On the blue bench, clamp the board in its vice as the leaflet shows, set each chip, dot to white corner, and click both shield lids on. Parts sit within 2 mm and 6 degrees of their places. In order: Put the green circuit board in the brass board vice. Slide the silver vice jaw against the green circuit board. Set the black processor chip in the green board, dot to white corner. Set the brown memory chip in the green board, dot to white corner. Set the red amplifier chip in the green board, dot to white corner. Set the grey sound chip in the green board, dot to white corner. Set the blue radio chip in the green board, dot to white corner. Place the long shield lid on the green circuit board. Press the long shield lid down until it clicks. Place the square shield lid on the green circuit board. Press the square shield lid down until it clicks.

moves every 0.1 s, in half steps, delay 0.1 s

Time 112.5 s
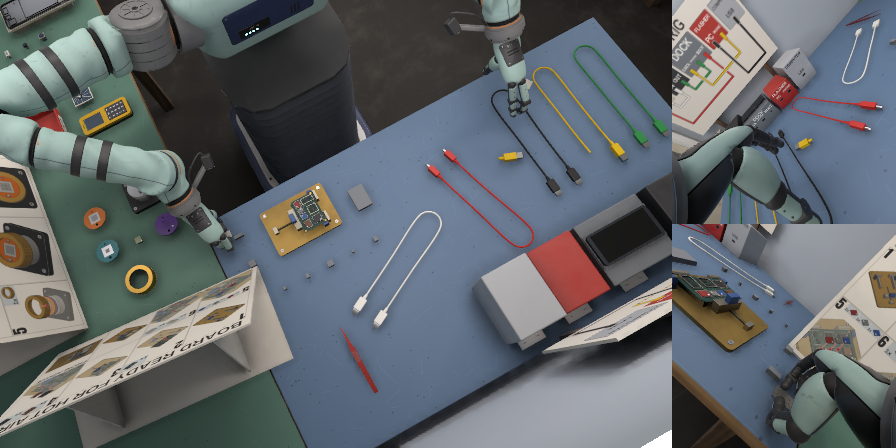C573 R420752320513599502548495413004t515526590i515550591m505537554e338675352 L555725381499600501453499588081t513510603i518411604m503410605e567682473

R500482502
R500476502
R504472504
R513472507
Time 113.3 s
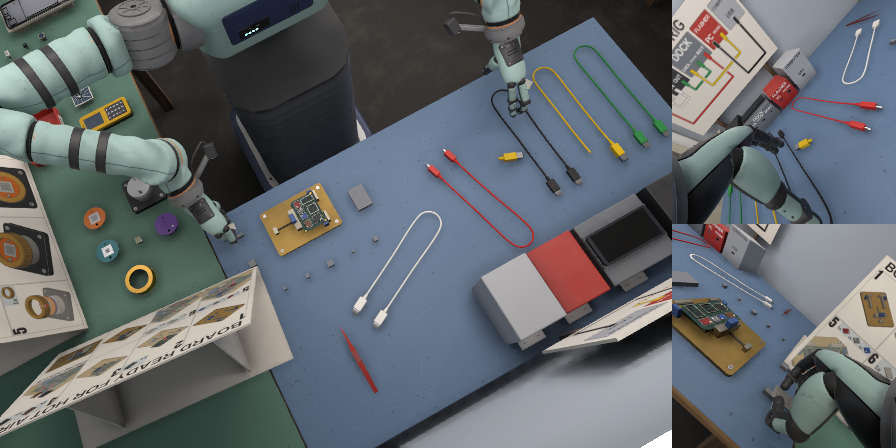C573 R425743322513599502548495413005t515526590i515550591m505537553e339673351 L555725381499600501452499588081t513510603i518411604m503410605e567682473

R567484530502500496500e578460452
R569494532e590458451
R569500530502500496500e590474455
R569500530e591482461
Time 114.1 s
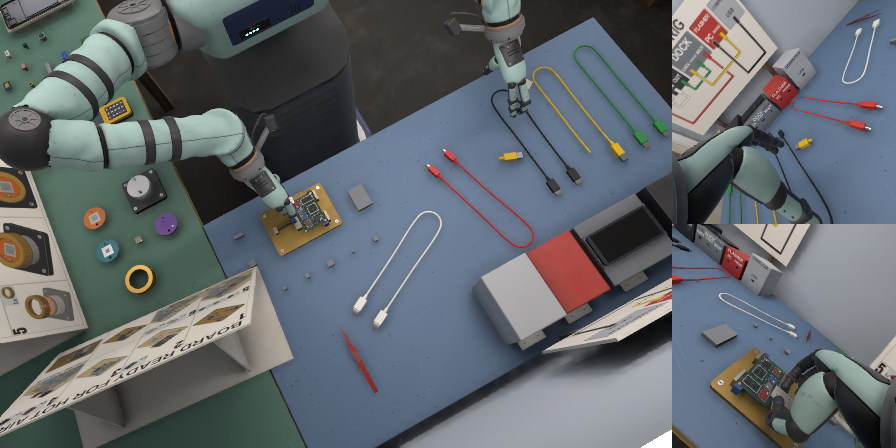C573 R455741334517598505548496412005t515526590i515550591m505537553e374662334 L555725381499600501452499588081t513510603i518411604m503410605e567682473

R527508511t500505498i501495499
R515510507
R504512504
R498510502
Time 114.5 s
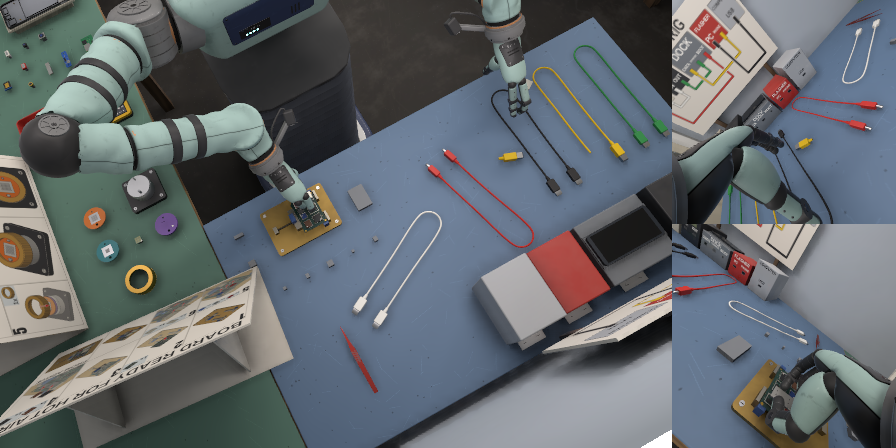C573 R462743336519598505548496412004t515526590i515549592m505537553e383663331 L555725381499600501452499588081t513510603i518411604m503410605e567682473

R498506500
R498502500
hold
hold
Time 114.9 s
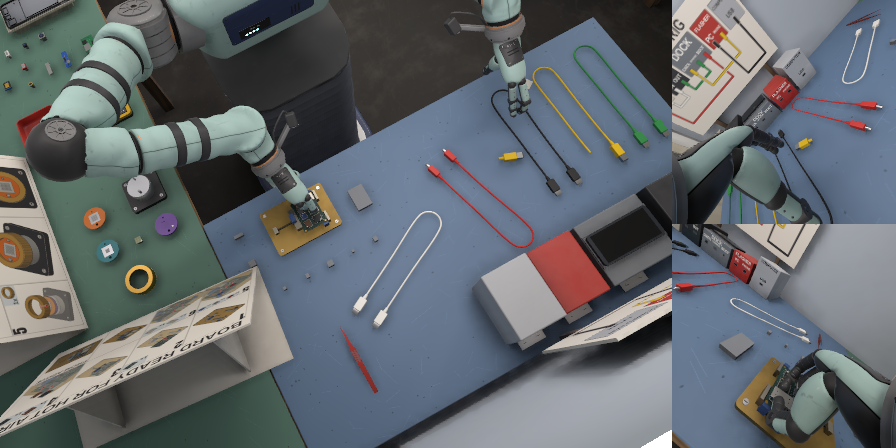C573 R462745336519598505548496412004t515526590i515549592m505537553e384665331 L555725381499600501452499588081t513510603i518411604m503410605e567682473

R496498502500506500500
R494500503500512500500
R494498503500510500500
hold
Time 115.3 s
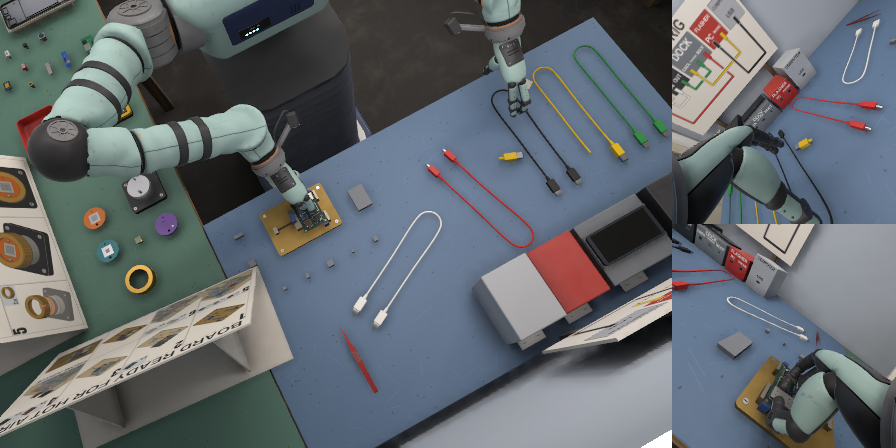C573 R462745336519598505544496410004t515526590i515549592m505537553e385665331 L555725381499600501452499588081t513510603i518411604m503410605e567682473

R498500500
R498504500
hold
hold
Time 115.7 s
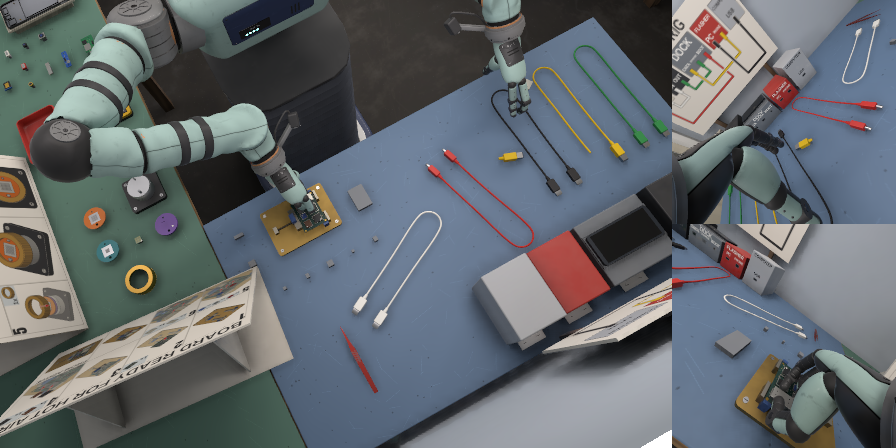C573 R461746337519598504542496409004t515526590i515549592m505537553e385665330 L555725381499600501453499588081t513510603i518411604m503410605e567682473

R498498502t500506498i501494497
hold
Rt500504499i501496498
Rt500501499i500498499
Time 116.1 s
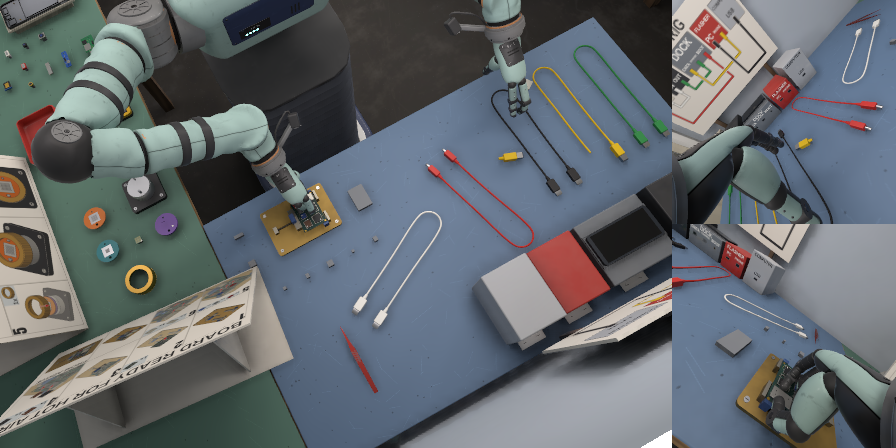C573 R461746337519598504542496409004t515527590i516549593m505537553e385665330 L555725381499600501453499588081t513510603i518411604m503410605e567682473

Rt500499500i500501500
Rt500498500
Rt500497500i500503500
Rt500496500i499506500m500499502
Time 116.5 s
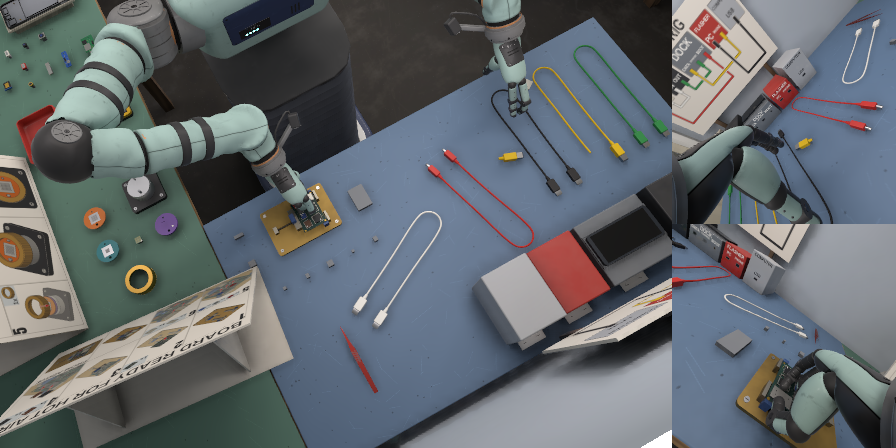C573 R461746337519598504542496409005t515526590i516550593m505537553e385665330 L555725381499600501453499588081t513510603i518411604m503410605e567682473

Rt500499500i499505499m500500505
Ri499503499m500499506
Ri500500499m500499506
Rm500500505
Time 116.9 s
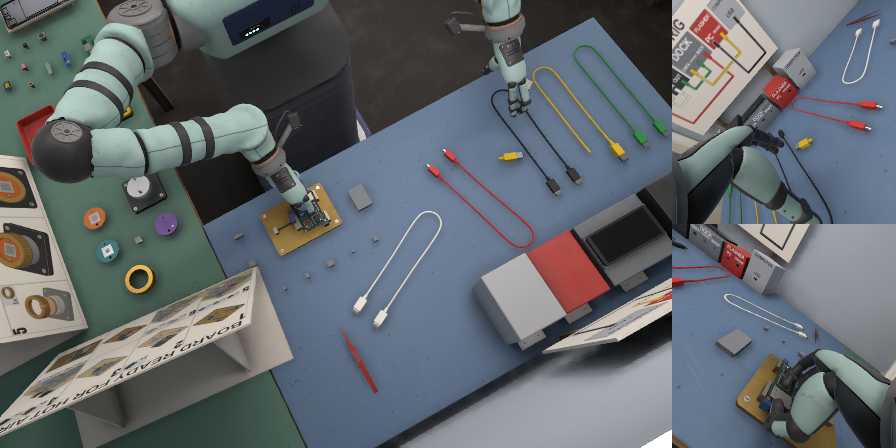C573 R461746337519598504542496410010t515524590i515555592m505537557e385665330 L555725381499600501452499588081t513510603i518411604m503410605e567682473

hold
R498494500
R498490500
R498490500
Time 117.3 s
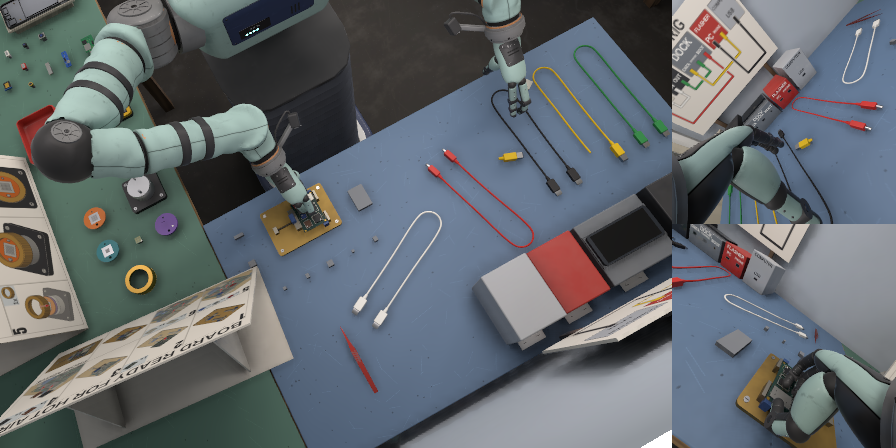C573 R461746337519598504542496409009t514524590i515555591m505537562e385665330 L555725381499600501453499588081t513510603i518411604m503410605e567682473

R496492502t500502500i500497500
R494492503500500504500t500505500i500495500
R492494503501500510500
R492494503501500512500i500495500
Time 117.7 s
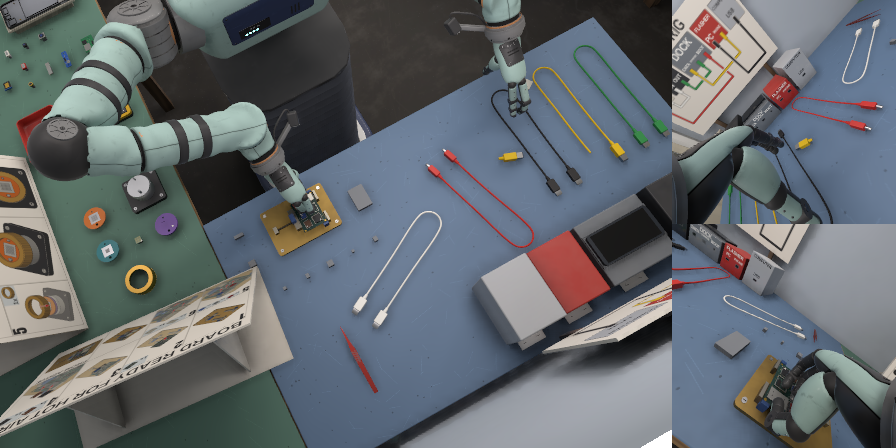C573 R461744337518598504542496409006t514525590i515553592m505537562e385664331 L555725381499600501453499588081t513510603i518411604m503410605e567682473

R494494503503500510500i500495500
R496494502503500506500t500501500i501495500
Rt500502500i501495500
Rt500503500i501495500
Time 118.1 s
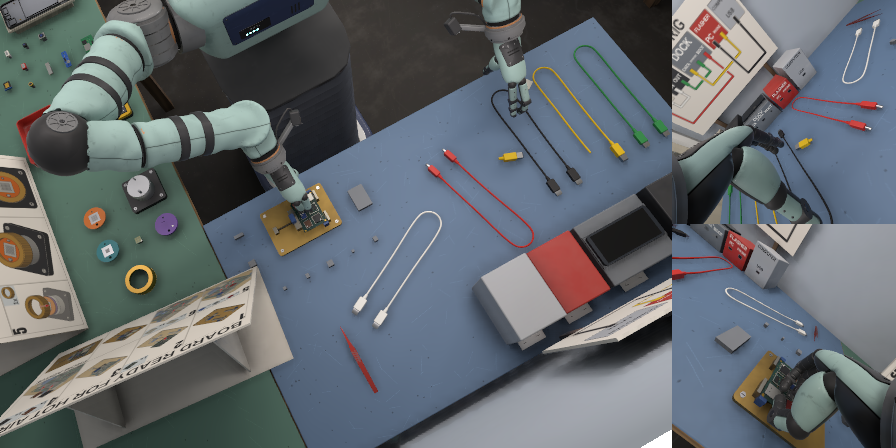C573 R460744337511599506542501409000t515529590i515547592m505537562e386661332 L555725381499600501453499588081t513510603i518411604m503410605e567682473

Rt500504500
Rt500504500
R500500500t500504500
R504504498t500505500
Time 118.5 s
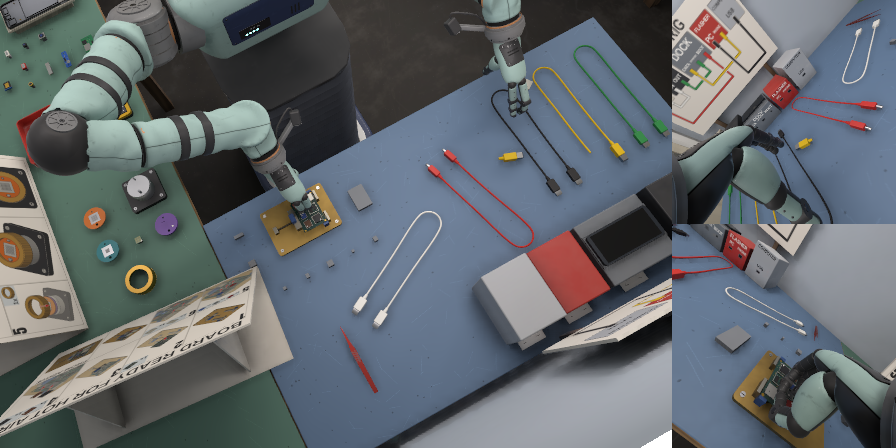C573 R460744337511599506542501409000t515532591i516543592m505537562e386661332 L555725381499600501453499588081t513510603i518411604m503410605e567682473

R504506498t500501499i500497498
R500506500t501504497i501495496m500500498
R498506502t501506496i501493495m500500497
R498506502
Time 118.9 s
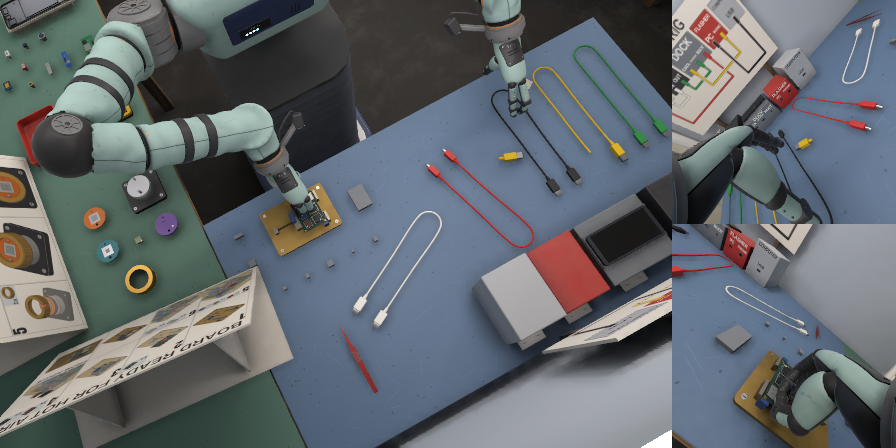C573 R461745336511599506542501409000t514534591i516542592m505537562e387663331 L555725381499600501452499588081t513510603i518411604m503410605e567682473

R498506502m500500497
R498508500i499495497m500500497
R498510500
R498512500m500500497
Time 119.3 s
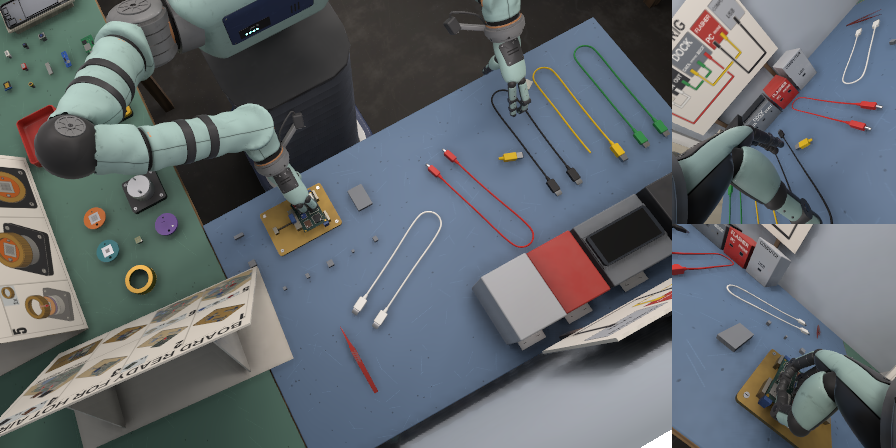C573 R461746337511599506542501409000t514534590i519541590m505537558e388663331 L555725381499600501453499588081t513510603i518411604m503410605e567682473

R498498500
Rm500500498
Rm500500498
Rm500500498
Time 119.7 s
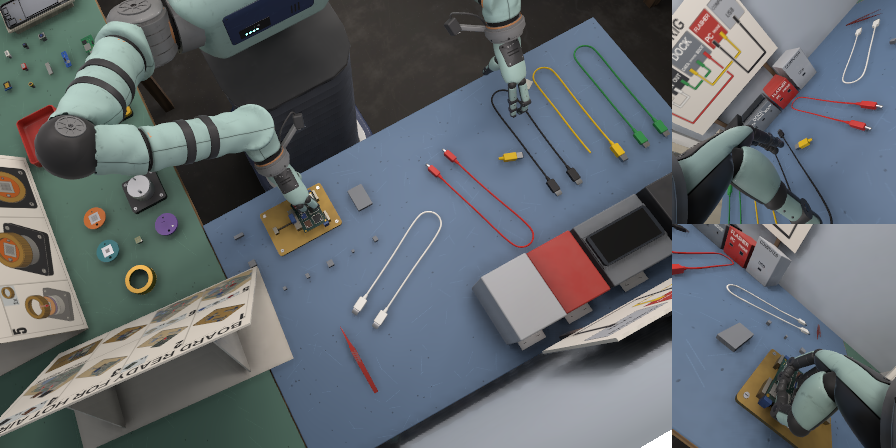C573 R461746336511599506542501409000t514535590i519541590m505537555e388663331 L555725381499600501452499588081t513510603i518411604m503410605e568682473

Rm500501498
hold
R496498500
R496492500
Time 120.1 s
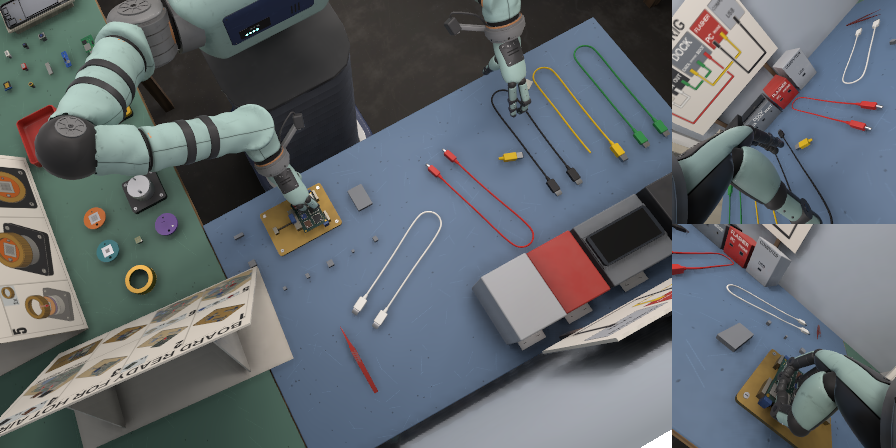C573 R461746336511599506542501409000t514535590i519541590m505538553e388663331 L555725381499600501453499588081t513510603i518411604m503410605e567682473

R498484500
R498480500
R498482502
R498488502
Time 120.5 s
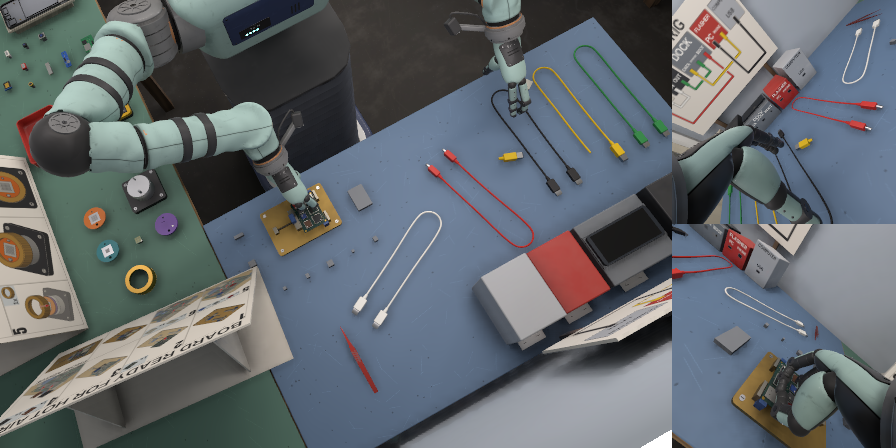C573 R461744336511599506542501409000t514535590i519541591m505538553e387662331 L555725381499600501453499588081t513510603i518411604m503410605e567682473

hold
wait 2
Lm500503500
Li498500500m500520498
Li496500500m500543484
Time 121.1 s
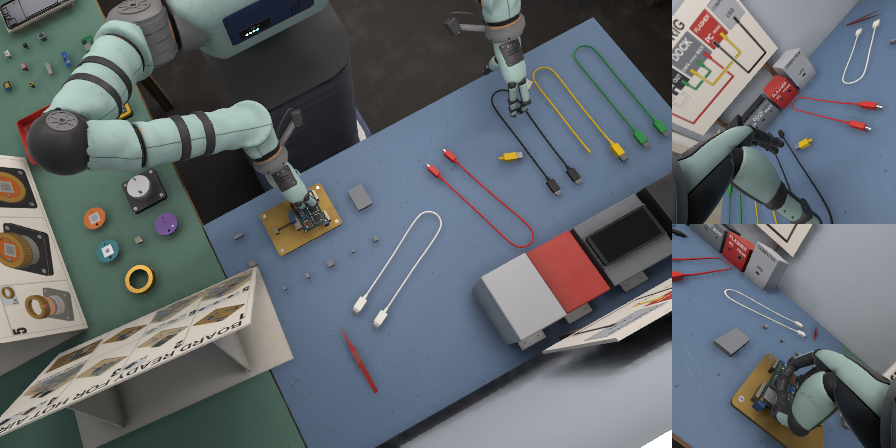C573 R461743336511599506542501409000t514535590i519541591m505538553e386661332 L555725381499600501453499588081t513510603i518411604m503412605e567682473

Li495500500m501548463
Lm502532462
Lm502513475
hold
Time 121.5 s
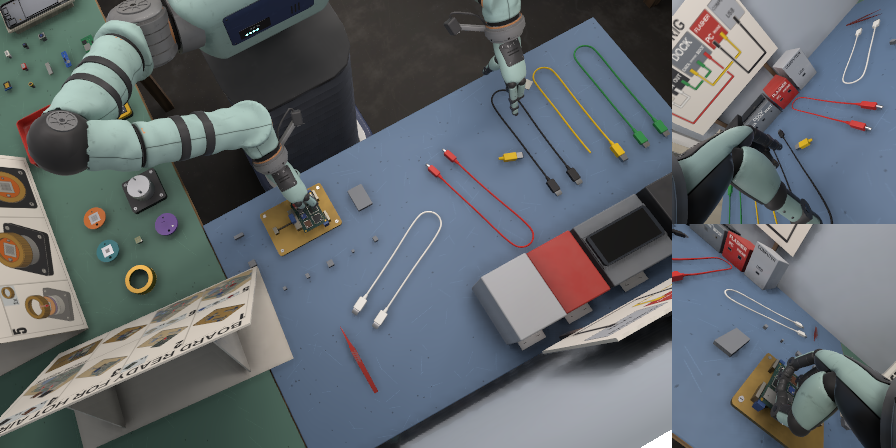C573 R461743336511599506542501409000t514535590i519541591m505538553e386661332 L555725381499600501452499588061t513510603i513412604m505462570e567682473

Lm500501495
Lt500499501i500502501
R498488500 L505502508500508500500t500493501i500507500
R498478500 L511508513498516502500t500490499i500512494
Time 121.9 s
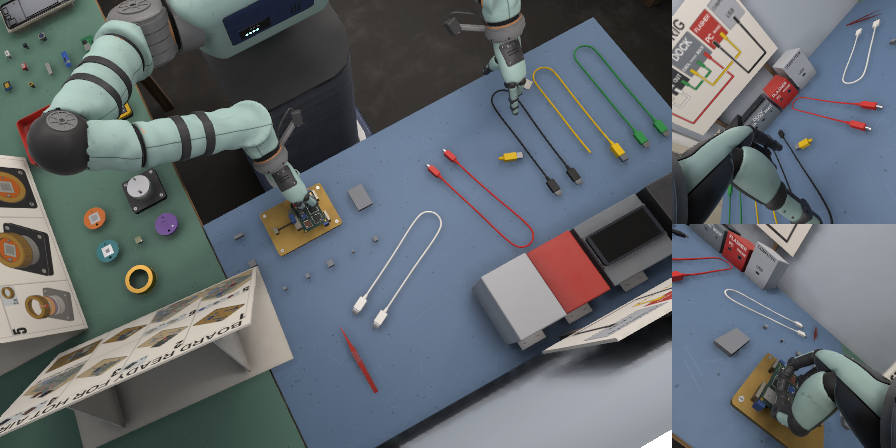C573 R461743336510599506542501409000t514535590i519541591m505538553e386661332 L555725381499600501453499588059t513510603i513414605m505463563e567682473

R498480502 L509504511498512502500t500488494i500512489
L503500506498506500500i500511487e502516504
R498496500 Li501509491e510536497
R498498500 Lt497500492i501510496e511546493
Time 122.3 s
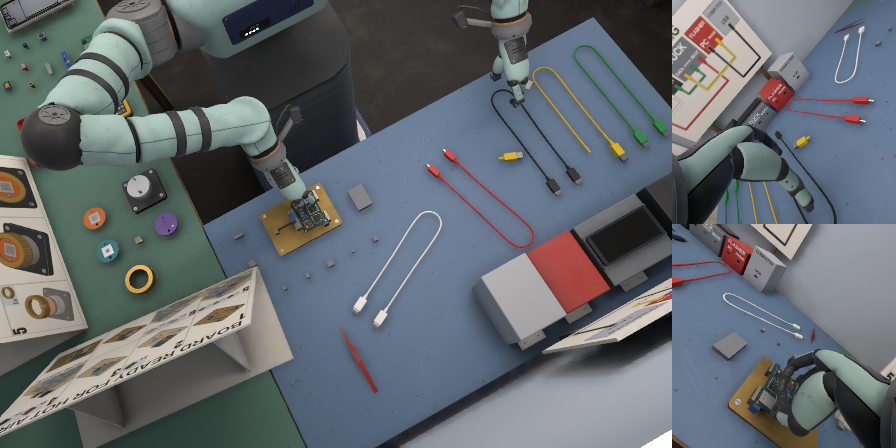C573 R460740336511599506542501409000t514535590i519541591m505538553e385660333 L557727382498600500460500592033t517492603i513430594m505463563e566680477

L498496502i501510499e513558493
Lt499500488i500505500e513566491
R494480499t501502498i498497498m500500501 L511506515500518502500t500494492i501505500e505576512
R485460493498500500500t500495500i497505500m500499504 L529520531498542504500t501490495e495594535
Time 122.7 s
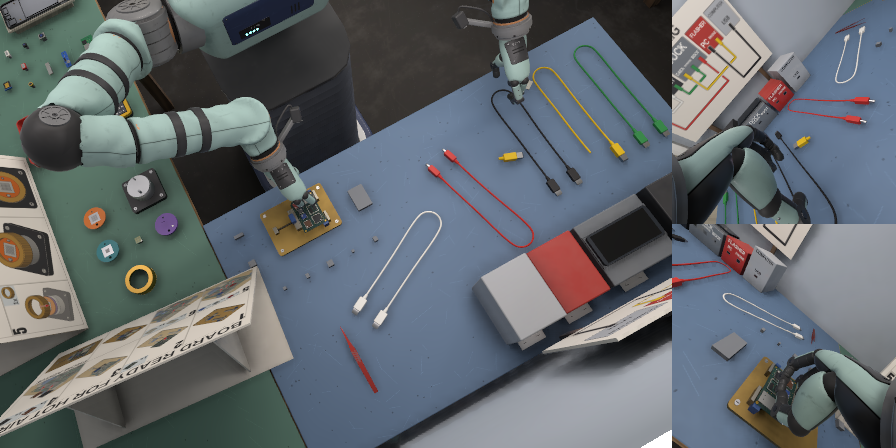C573 R460740336510599506543501409000t514535590i519541591m505538553e385660333 L557727382498600500462500593029t513493595i514440592m505463563e568690476

R471448487498500502500t500487502i496515501m500499506 L547530548495562507500t501490497i500502500
R449452475498500504500t500487501i497517501m500500505 L557538555495576509500t500494499
R428458461497500506500m500500505 L559538553495578509500
R407476457497500508500m500500504e399510536 L549544546497572508500t500498500
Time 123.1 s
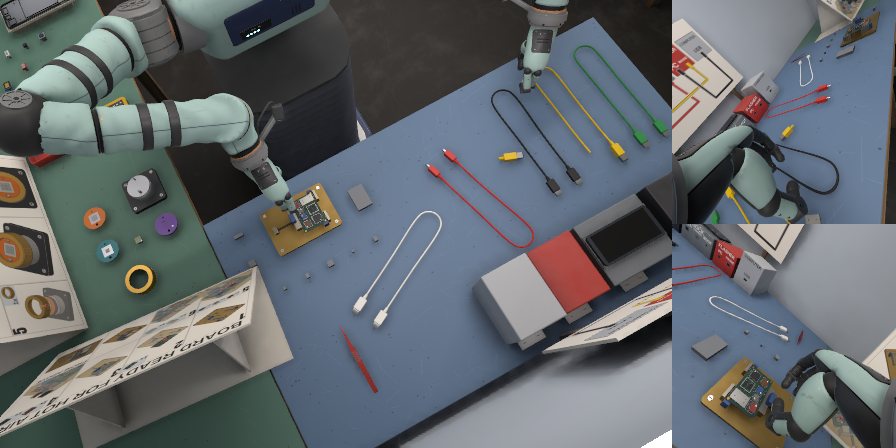C573 R452729331509600504543500410010t514523591i515555592m505537558e373657337 L568735393491600499511502599017t514482591i514442592m505463563e565712485

R397488455497500508500e395524542 L535542533499554506500t501497500
R395494452497500508500m500500502e398538546 L522534520500534502500t500500499i500502499
R401500453497502508500 L511526509502518500500t500497499i501504499m500500498
R411502456497502506500 L500516504t500500499i500501500m501500500
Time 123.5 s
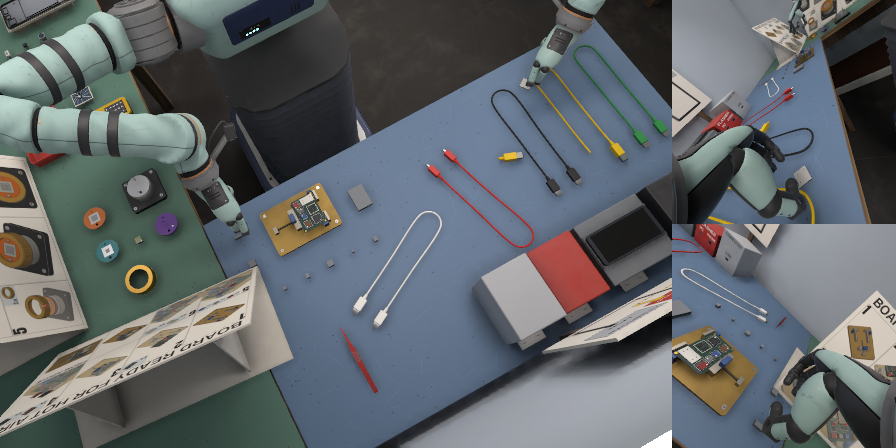C573 R430727321504600502543500410015t514520591i514559592m505537562e349662347 L576744400487599500544506590015t514481590i514443591m505464562e564720483

R431502466497500506500 L498508502502502500500t500497499i500502499m500500499
R456498478 Lt500499500i499498500m500500501
R477496488 Lt500500501
R490496497
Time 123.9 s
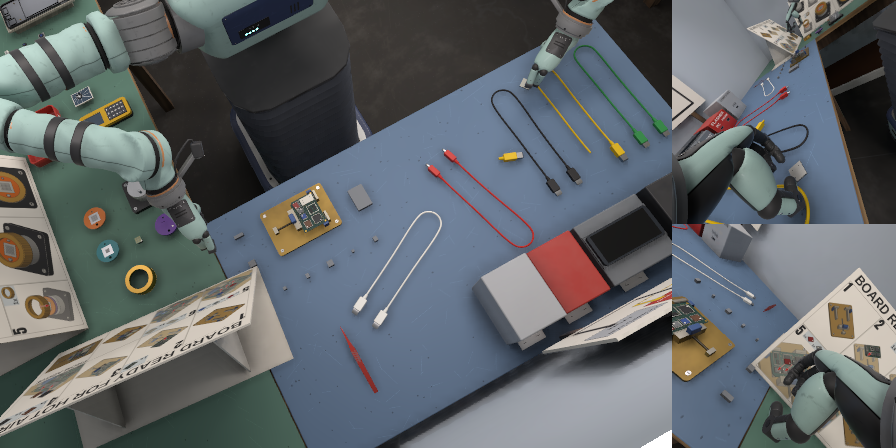C573 R418728314501600501543500410015t514520591i514559592m505537562e337671355 L576746400487599502546505589012t514478590i514444591m505464562e564721482

R496498500498500502500 Li500499501
R498498502
hold
L494500501
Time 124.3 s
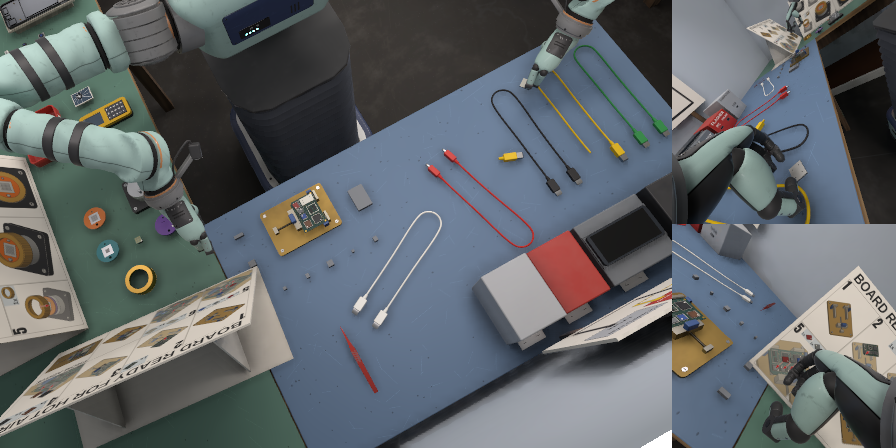C573 R417728314499600500543500410015t514520591i514559592m505537562e336672356 L576746400487599502546505589014t514479591i514442592m505464562e564721482

L488508497
L486516497
L488518497
L492516499
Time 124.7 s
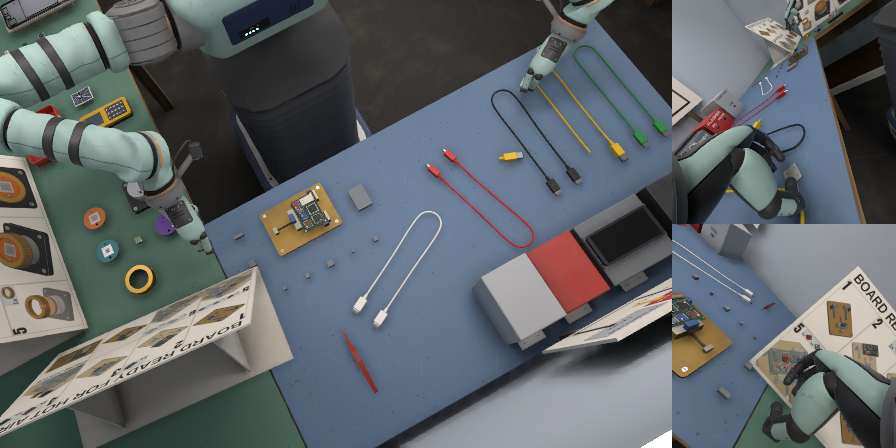C573 R417728314499600500543500410015t514520591i514559592m505537562e336671355 L574749399487599502546505589014t514479591i514442592m505464562e563723482

L496510500
L498504502
hold
L498498500
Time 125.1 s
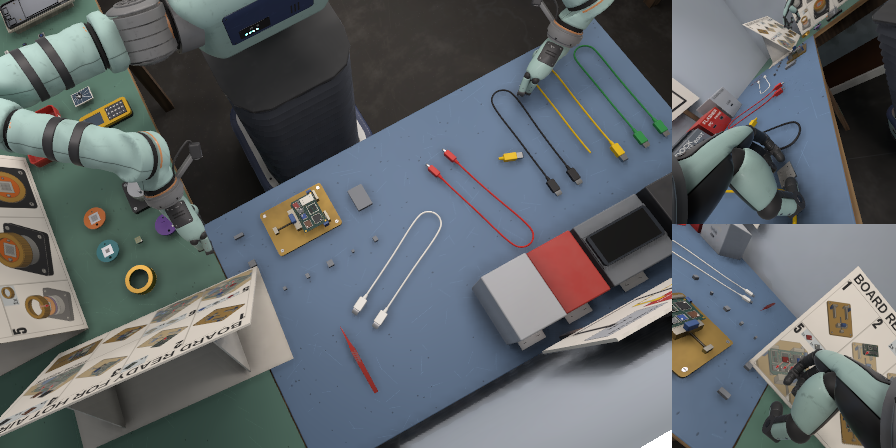C573 R417728314499600500543500410015t514520591i514559592m505537562e336671356 L573752399487599502546505589014t514479591i514442592m505464562e562725482

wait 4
L500500502
hold
Lt500495500i500505500
hold
Li500505500
Li501505500
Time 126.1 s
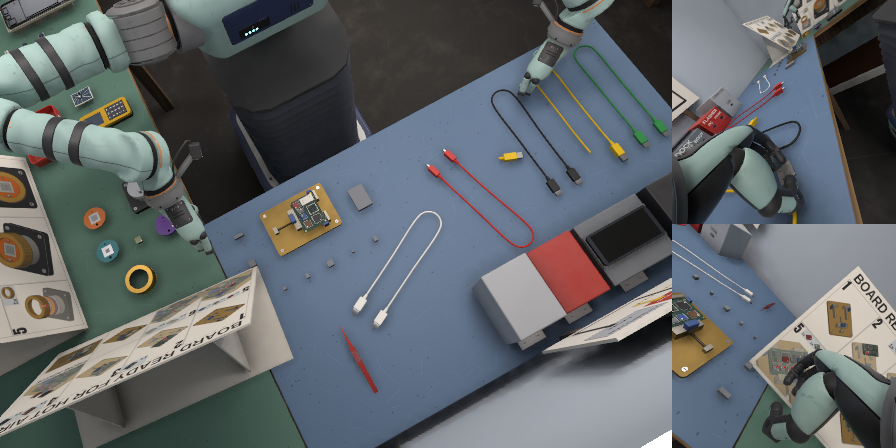C573 R417728314499600500543500410015t514520591i514559592m505537562e336671355 L573752399487599502546505589009t514476590i515446592m505464562e562725482

Lt500502500i500502499
Lt500499499i501504498m500500498
Lm500500497
L498498502t501496499i501504498
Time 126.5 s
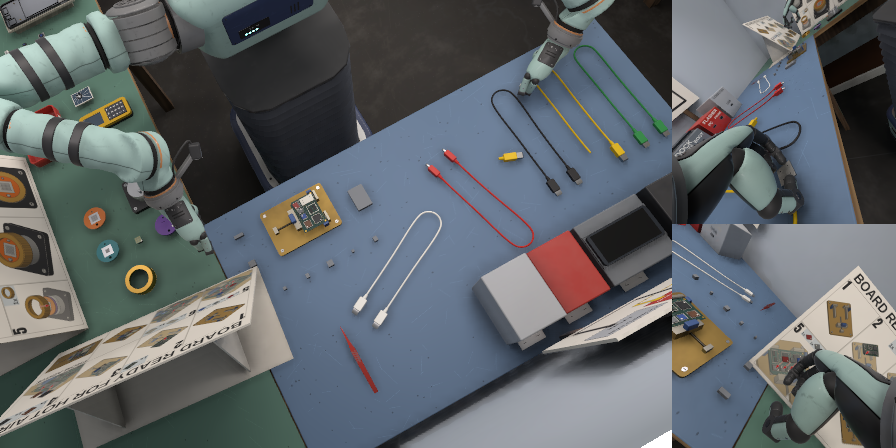C573 R417728314499600500543500410015t514520591i514559592m505537562e336671355 L573752399487599502546505589009t514477590i515447592m505464561e562725482

Li501505498m500500497
Lm500500497
L498500502
hold
Lm500500497
hold
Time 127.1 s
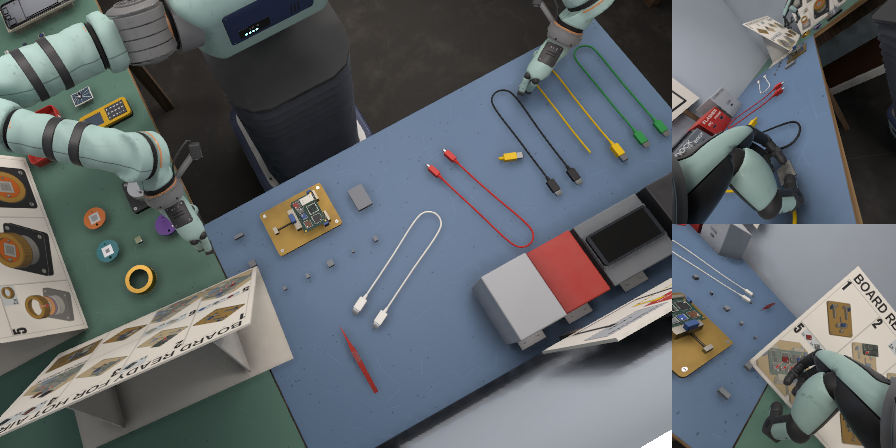C573 R417728314500600500543500410015t514520591i514559592m505537562e336671355 L573752399487599502546505589008t515476590i515447592m505463557e562725482

hold
L498496502m500499498
L498494502
L498488500
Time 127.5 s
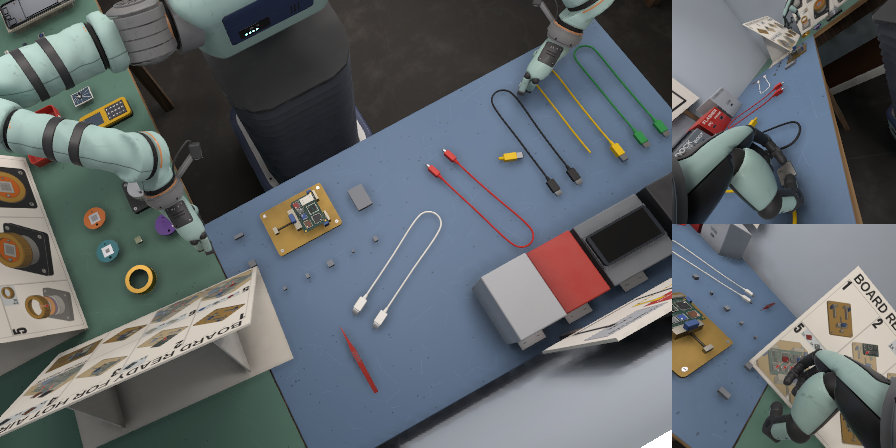C573 R417728314499600500543500410015t514520591i514559592m505537562e336671355 L573751399487599502546505589009t515476591i515447592m505463554e562725482

L498482500
L496476500500498500500
L494474501500494500500
L488472497500492500500
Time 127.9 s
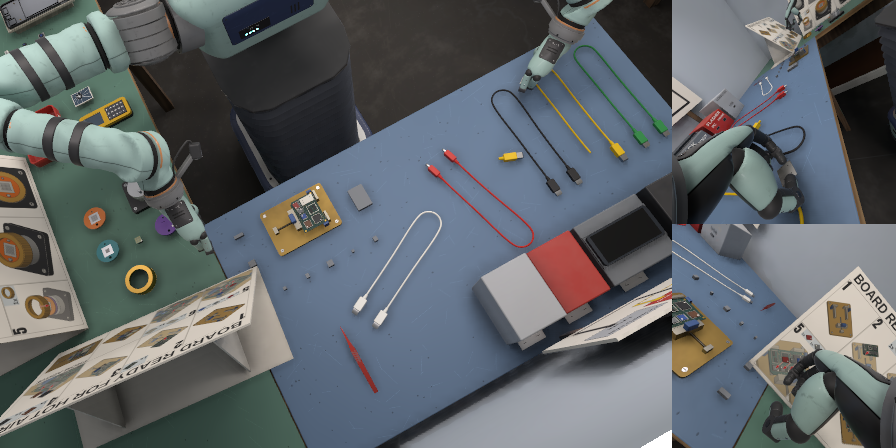C573 R417728314499600500543500410015t514520591i514559592m505537562e336671356 L573748399487599502545505589009t515476591i515447592m505462553e563723482

L479472492500488500500
L468474485500486500500
L460476480500486502500
L449482473500484502500t500495498
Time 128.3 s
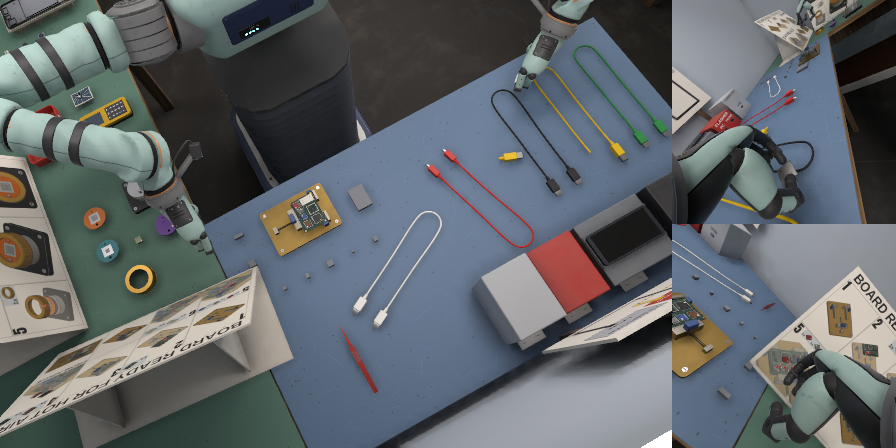C573 R417728314499600500543500410015t514520591i514559592m505537562e336671356 L568743396487599501536504593009t515476591i515447592m505462553e564720483

L440488463498484500500
L430492456498484502500e508504473
L421496453500484502500e511504463
L417498452498484502500e510506455
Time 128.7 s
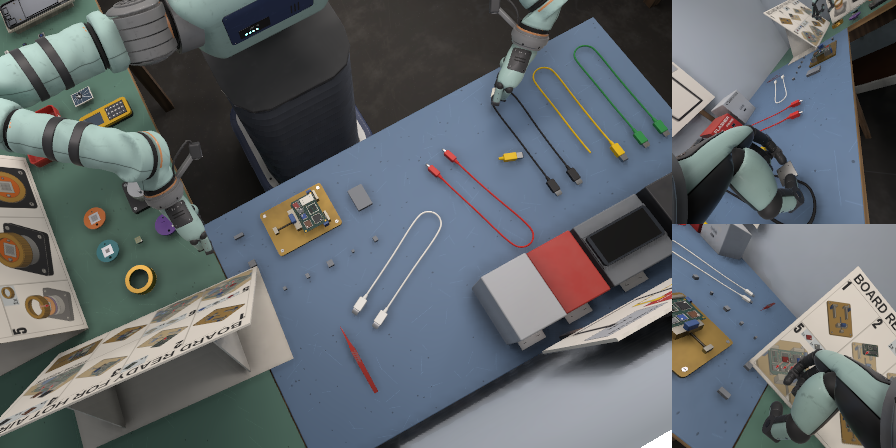C573 R417728314499600500543500410015t514520591i514559592m505537562e336671355 L554741387486599500524504597009t515476591i515447592m505462553e565718480

L417498450498486502500
L417498452498486502500
L417498452498484502500e507514427
L417496450498484502500e502522415
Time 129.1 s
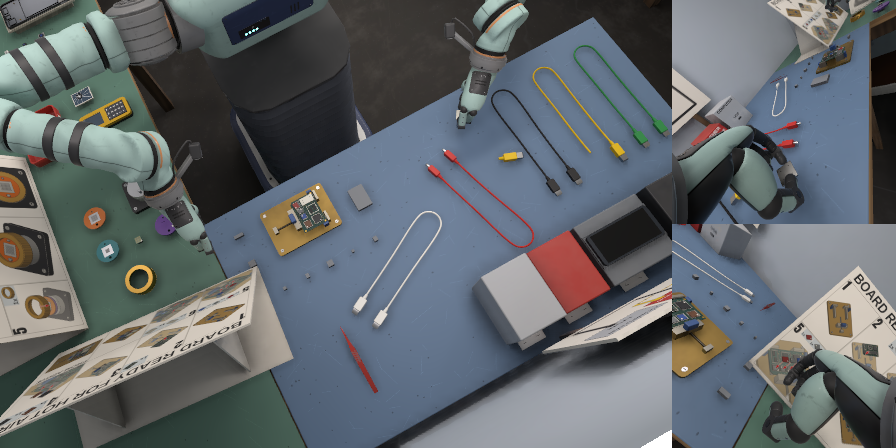C573 R417728314499600500543500410015t514520591i514559592m505537562e336671355 L536741376485599498513504599009t515476591i515447592m505462553e568718469

L419494449498484502500e497522406
L419494451498484502500e491522402
L417494452498486502500e482520397
L415494452498486502500e474516396
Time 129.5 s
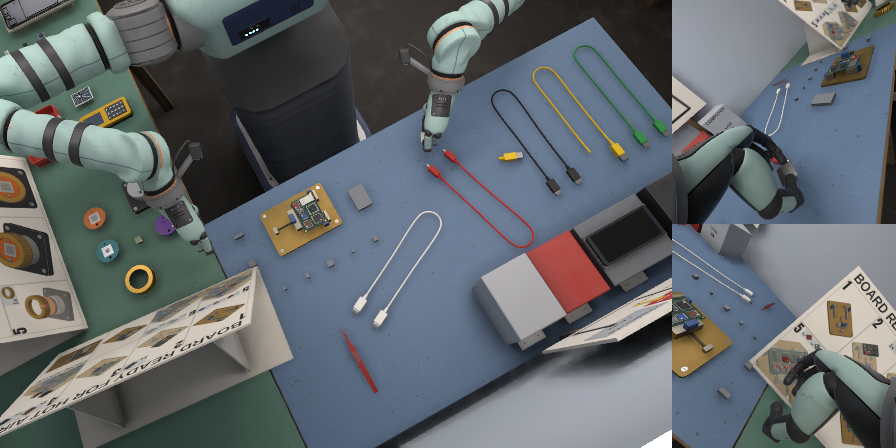C573 R417728314499600500543500410015t514520591i514559592m505537562e336672355 L518741364484599496500504600009t515476591i515447592m505462553e567722449

L415496454498484502500e464514395
L415496454498484502500e456512396
L417496454498484502500e450508398
R500496502 L419496453498486500500e445502405
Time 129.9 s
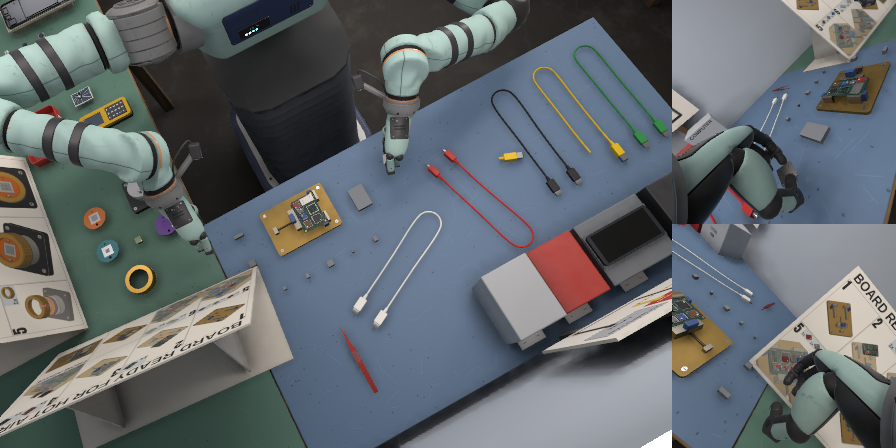C573 R417728314499600500543500410015t514520591i514559592m505537562e336671356 L499741353483598494488504599009t515476591i515447592m505462553e560724426

L421496453498486500500e440498413
L421496455498484502500e434496420
L424498457498484502500e431498426
L428496459498484502500e430496436
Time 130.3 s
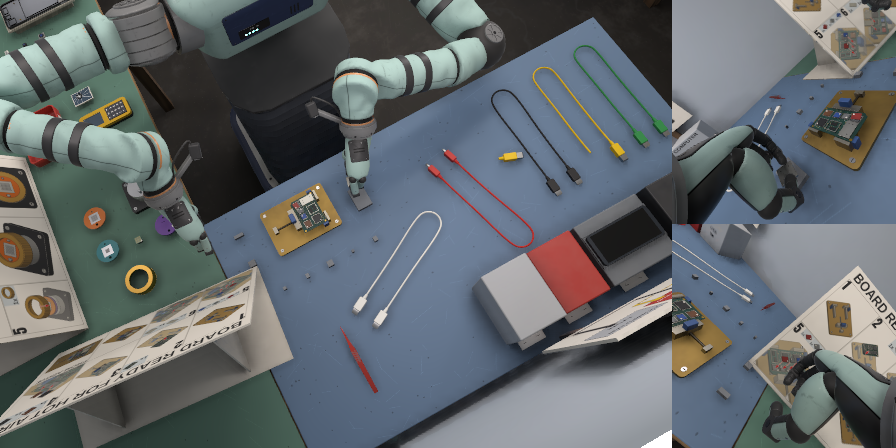C573 R417728314499600500543500410015t514520591i514559592m505537562e336671356 L481741342484598491477505597009t515476591i515448592m505462553e547723406

L434496464498484502500
L447496471498486502500
L460498478500486502500
L470504485500484502500
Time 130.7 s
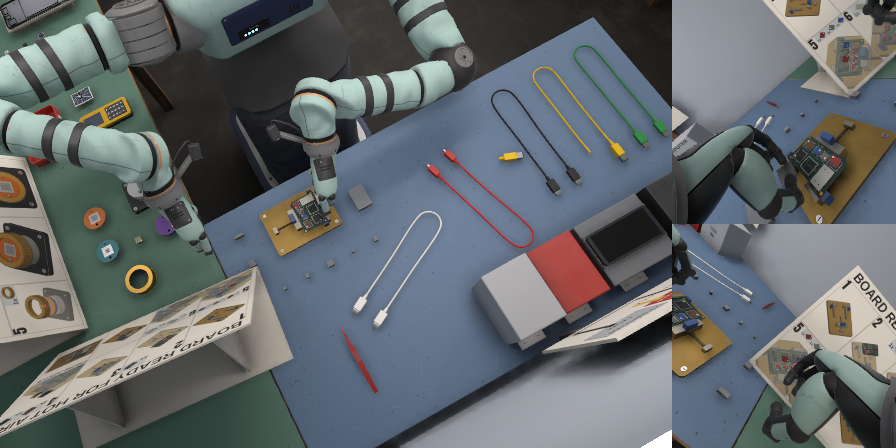C573 R417728314500600500543500410015t514520591i514559592m505537562e336671355 L468741334484598489466504594009t515476591i515447592m505462553e533722394

L479508490498484500500
L489510495498486500500
L496510498498488500500
L498508502498492500500
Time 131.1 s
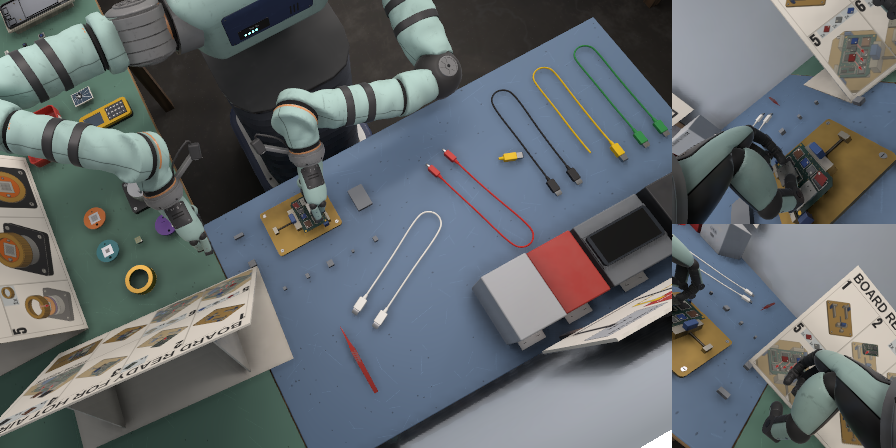C573 R417728314500600500543500410015t514520591i514559592m505537562e336671355 L464743331485598487455505589009t515476591i515447592m505462553e526721390

L498506502500494500500
hold
hold
L502496504
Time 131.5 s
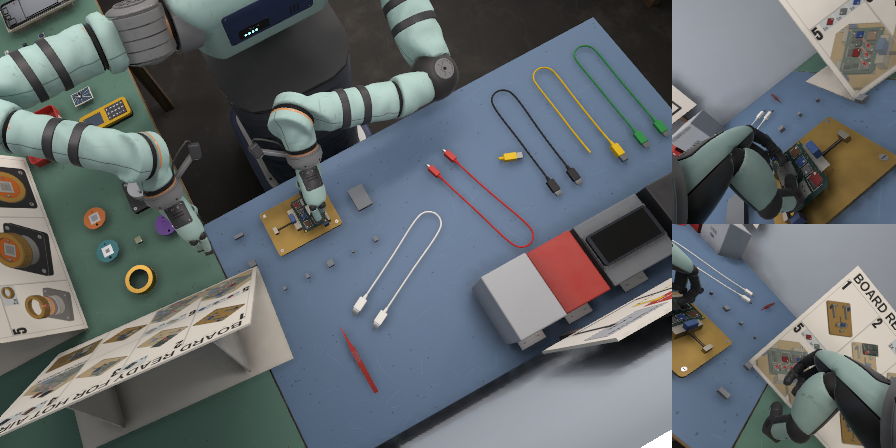C573 R417728314500600500543500410015t514520591i514559592m505537562e336671355 L463745331486598487452505588009t515476591i515447592m505462553e524722389

hold
hold
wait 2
L501496506
hold
